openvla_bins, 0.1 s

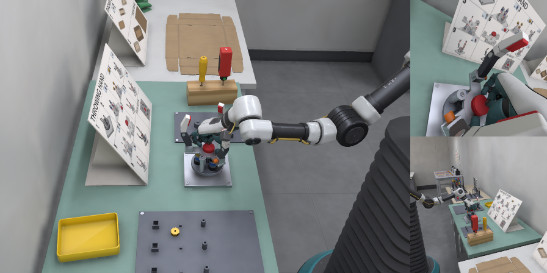R 11 44 1348, -4 73 68, -89 -33 31, 28, tips 16 17 106, 16 77 107, 6 44 74, -10 40 66, -21 39 60. Base. Camera 1013, 6 -75 -66

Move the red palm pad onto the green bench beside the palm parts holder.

128 128 128 128 128 128 66 129 133 128 128 125 128 128 128 128 128 128 128 128 128 128 128 128 128
